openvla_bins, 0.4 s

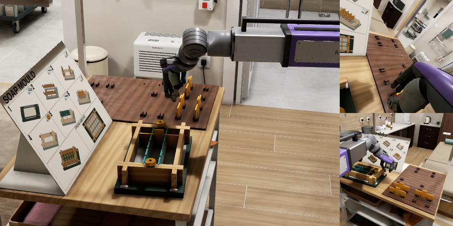R 5 -54 1715, -1 90 44, -41 -40 82, 18, tips 15 31 122, 24 64 123, 6 64 123, -8 31 78, -18 32 70. Base. Camera 851, 1 -89 -45

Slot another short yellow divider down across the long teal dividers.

148 91 201 131 61 94 48 128 128 128 128 128 128 128 128 128 128 128 128 128 128 128 128 128 128
